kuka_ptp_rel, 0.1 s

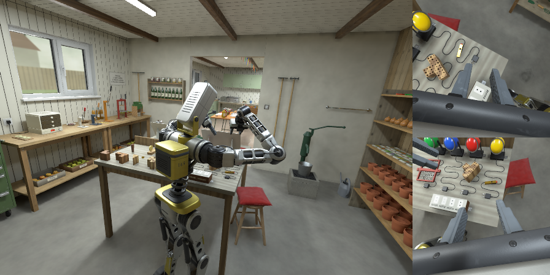R joints 91 45 -40 125 -83 96 33, 367 -106 427, 45 49 -74, 74 -67 0, 50. L joints 88 48 -50 121 -87 90 25, 408 108 372, 40 -45 -80, -75 -66 0, 32. Torso joints 478. Base. Camera -643 -781 718, 71 65 -27, 69 -72 5

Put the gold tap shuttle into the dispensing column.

L: PTP_REL {A1 -1.73, A2 -0.82, A3 -1.74, A4 -2.23, A5 -1.79, A6 -0.65, A7 -2.43}
